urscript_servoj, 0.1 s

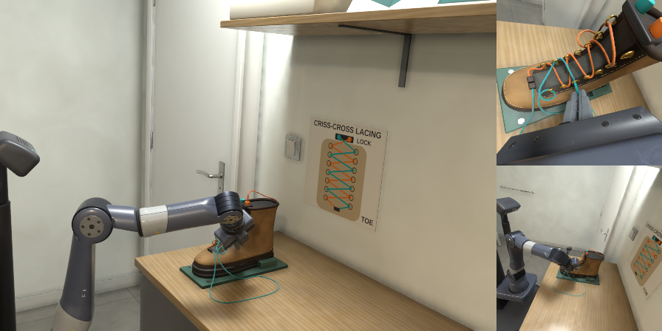R joints 25 17 62 41 83 -118, 549 -64 110, 51 48 -71, 83 -6 55, 3. Torso joints 172. Base. Camera -205 -1167 642, 56 80 -21, 83 -56 6
servoj([0.4286, 0.2941, 1.0827, 0.7125, 1.4493, -2.0646])
rq_move(247)
set_torso([0.172])
set_base([0.000, 0.000, 0.0000])

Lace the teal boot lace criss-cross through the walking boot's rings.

servoj([0.5072, 0.3407, 1.1008, 0.8600, 1.5137, -2.0257])
rq_move(255)
set_base([0.000, 0.000, -0.0004])
